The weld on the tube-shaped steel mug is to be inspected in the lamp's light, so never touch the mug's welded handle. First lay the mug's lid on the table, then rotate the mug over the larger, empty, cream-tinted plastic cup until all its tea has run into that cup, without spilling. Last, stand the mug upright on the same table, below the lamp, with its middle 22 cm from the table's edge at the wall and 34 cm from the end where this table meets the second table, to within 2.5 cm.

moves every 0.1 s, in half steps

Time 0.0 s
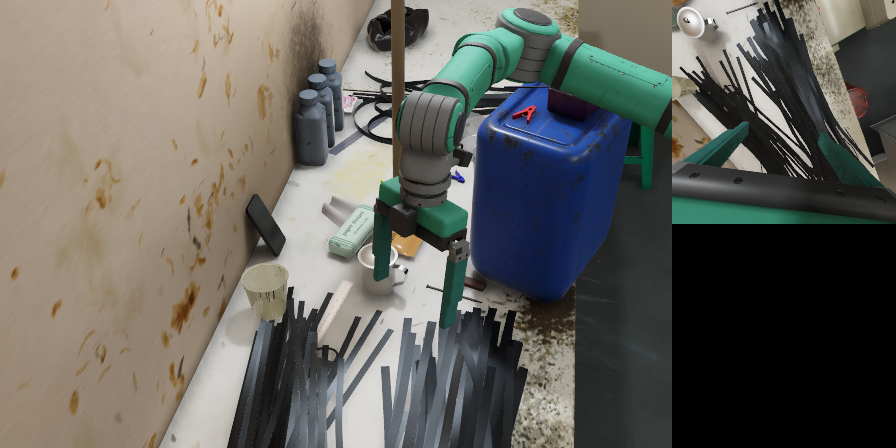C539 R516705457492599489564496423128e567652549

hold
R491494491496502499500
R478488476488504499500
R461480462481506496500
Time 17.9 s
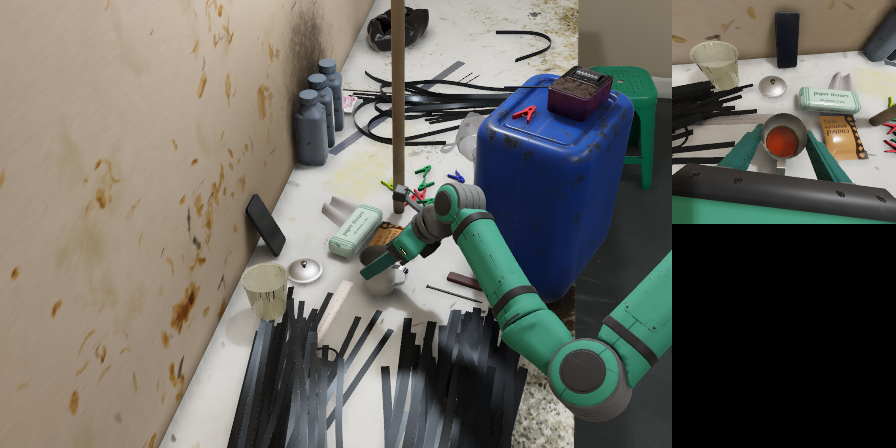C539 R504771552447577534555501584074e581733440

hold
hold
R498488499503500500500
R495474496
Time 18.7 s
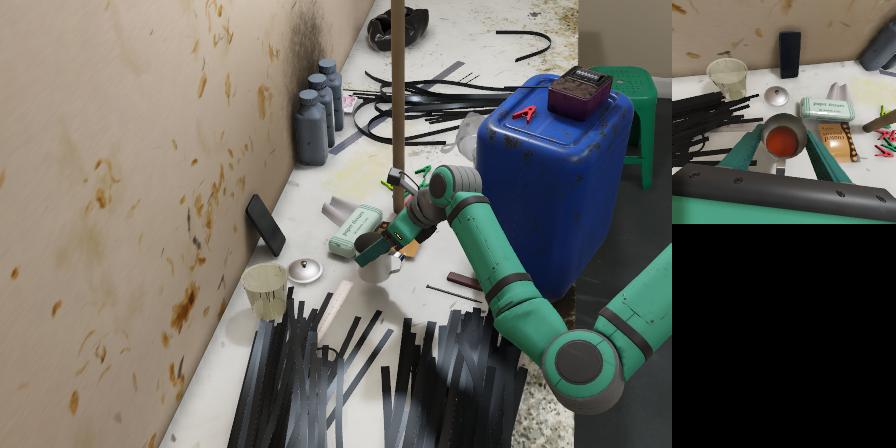C539 R501759548447578534555501584074e577726438

R467434456490502497500
R456436445488502496500
R446446436486502495500e477428481
R441454432484502495500e478428486
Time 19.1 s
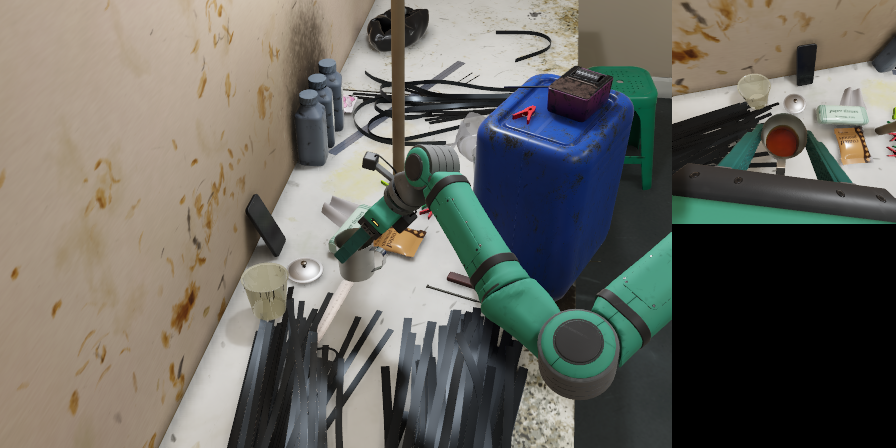C539 R491746535451583527556507582074e572712434

R430464437479502495500e472430502
R422472448478502494500e465432521
R417482462478502494500e460438538
R417490474478502496500e458444551
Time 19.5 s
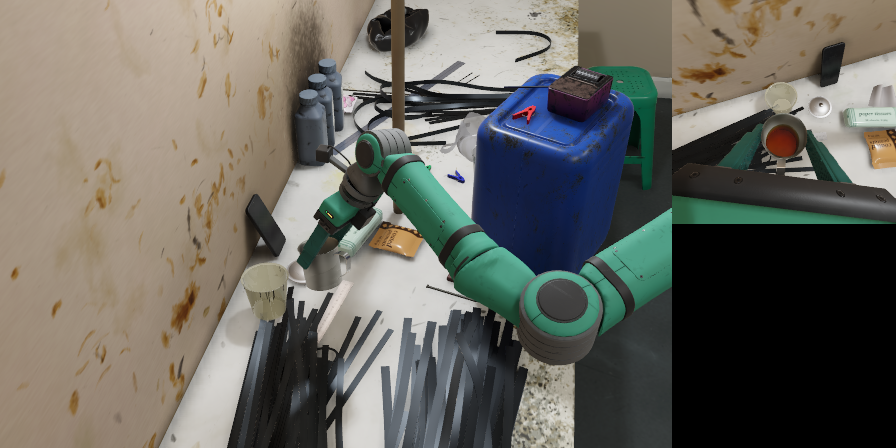C539 R474741525456589514559517579074e564697438

R421496487478502496500
R426500496481500496500
R436504503482500497500
R444508506484502498500
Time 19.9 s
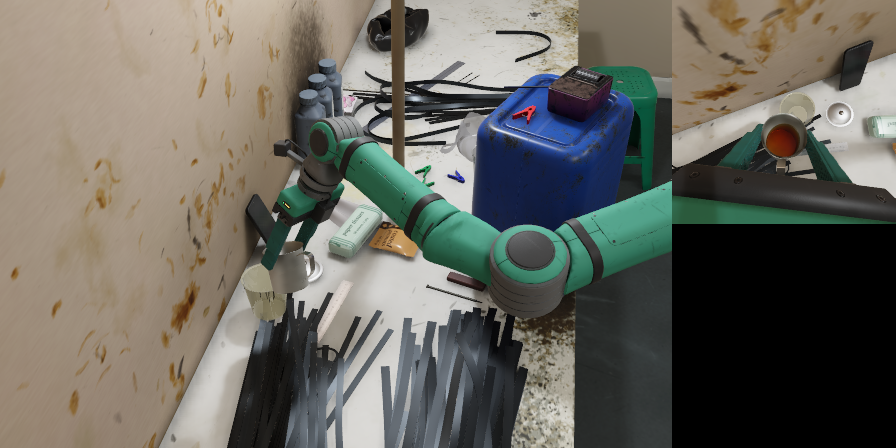C539 R459742524460592502561525575074e556689452

R454508509488502499500
R462506507491500499500
R471504506491500499500e487482542
R478504506493500500500
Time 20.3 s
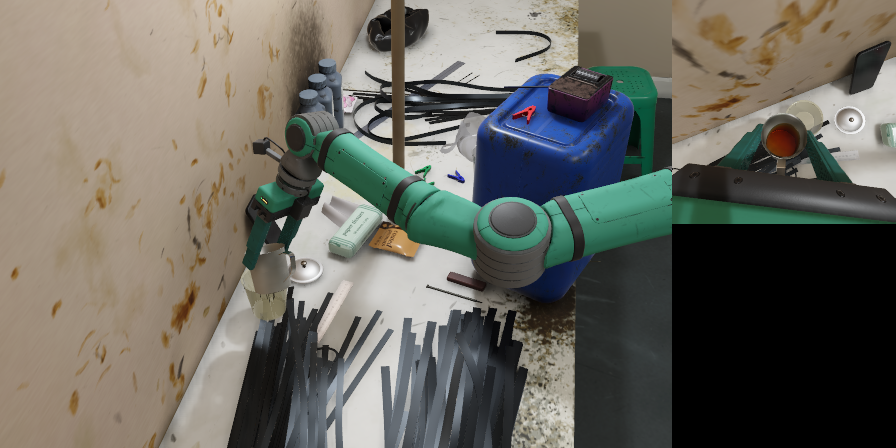C539 R451743526462592496562529573074e552685464

R488502503
hold
hold
hold
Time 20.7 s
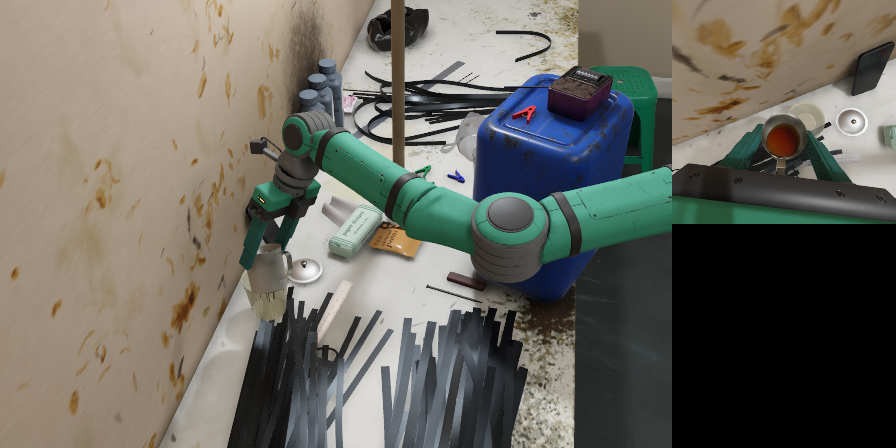C539 R450743526461592495561530573074e551685466

hold
R496498505487506498500
R493498510471510496500
R491502516459514495500
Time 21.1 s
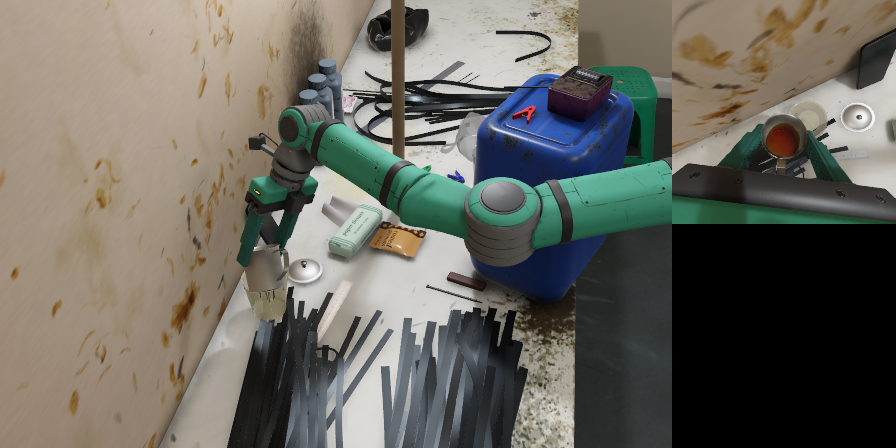C539 R449744527463592485566538565074e549682472

R494508518452516495500
R493514517444518496500
R492516511436522500500
R493518500429524503500e509512610
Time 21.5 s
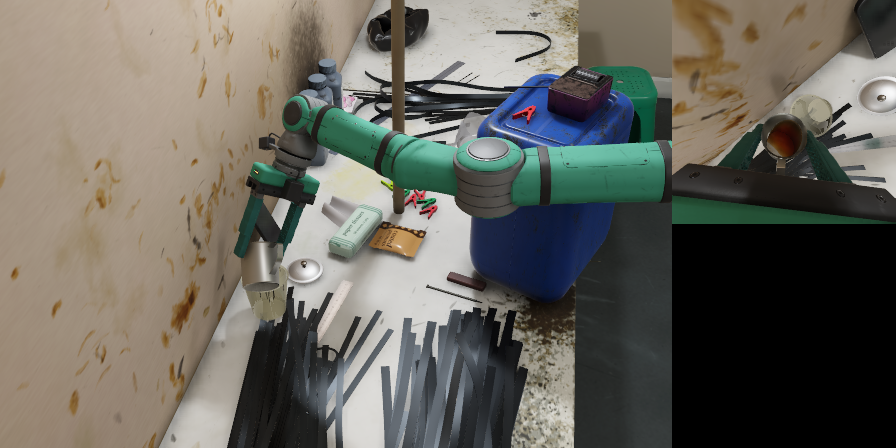C539 R448747530460579453575558533074e548681497

R493518492426526506500e513524591
R492514497427528511500e516538576
R495512506431528514500e518546563
R498506516437526516500e518544553
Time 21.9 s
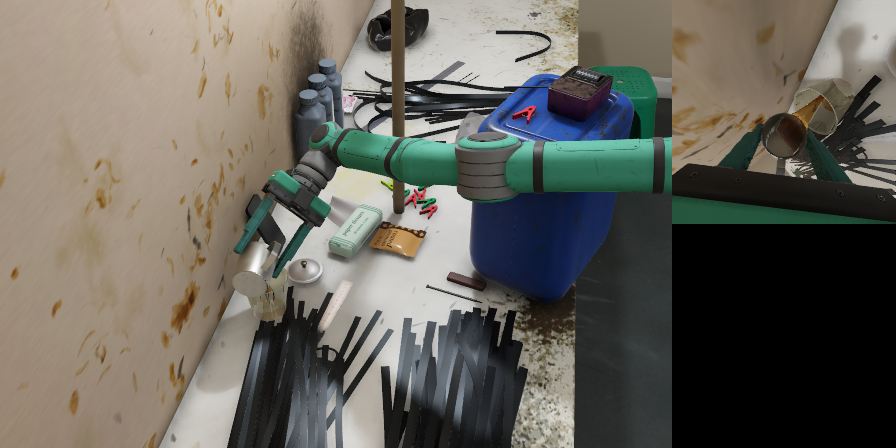C539 R446750530444543429572568484074e551688514

R501502518444522516500
R503498517455520514500
R502496514463516513500
R502492511471514513500
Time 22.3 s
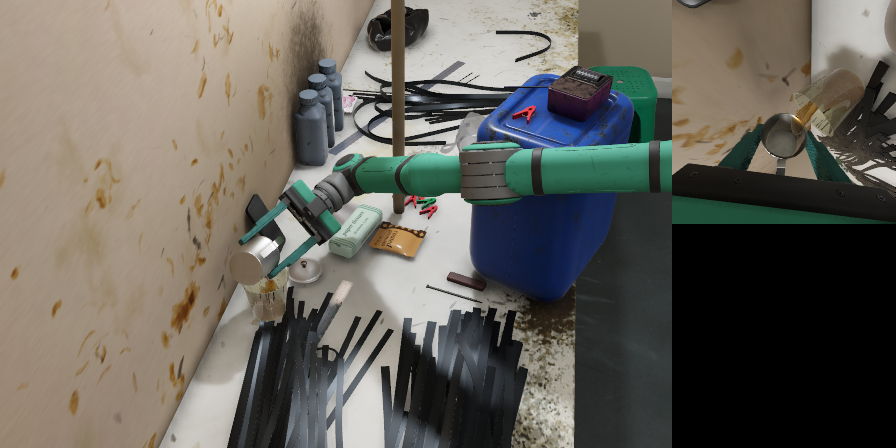C539 R446750533431513429560565453074e554695520

R502492507477512511500
R502494504482508507500
R502494504485506507500
R501496508489504505500e503514500
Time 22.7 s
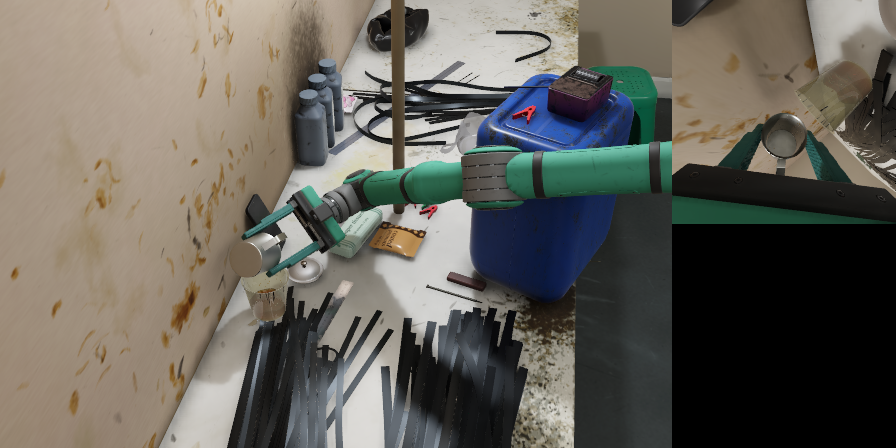C539 R447748534426500433553561442074e555698520

R501498506495502504500e502514497
hold
hold
R500500497
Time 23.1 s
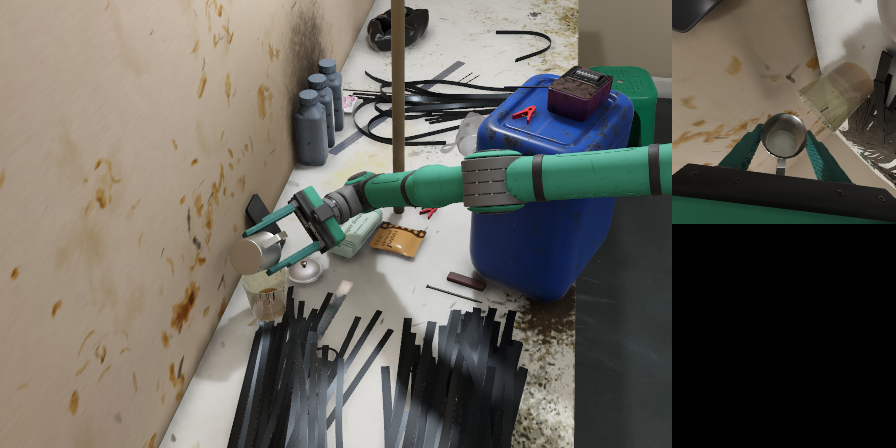C539 R447748535426499433552561441074e555700520

R499500494501498498500
R499502494508496496500
R498506496515494493500
R498508493520490490500
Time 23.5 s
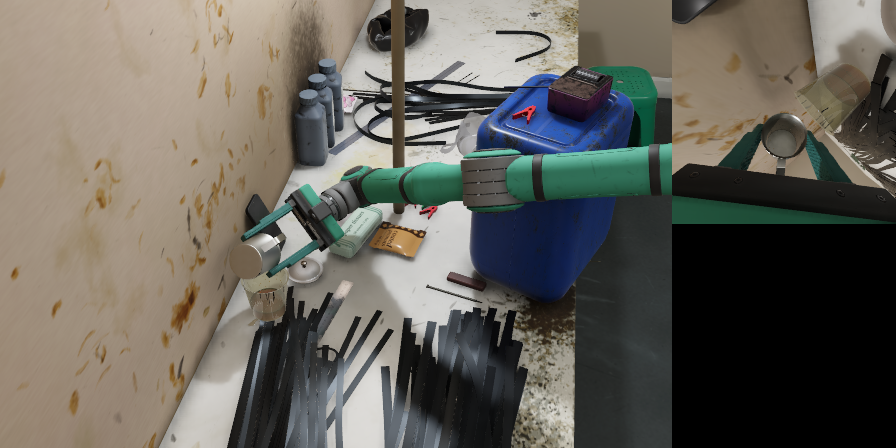C539 R446749534428507431557563447074e555699520

R497508490527488487500
R498506486534484488500
R499504484539482487500
R499500487542482486500
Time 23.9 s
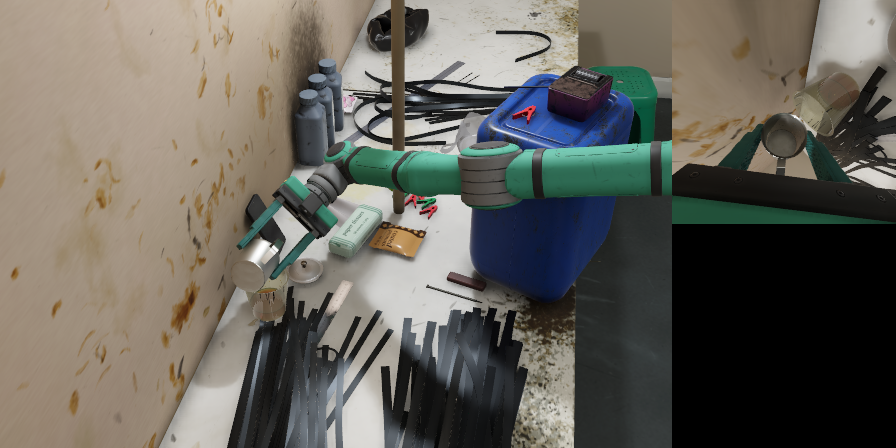C539 R446750531439532428568568473074e553695518

R501498486545482486500
R503494490547482487500
R503490492546482491500
R504490498543482492500e489468465
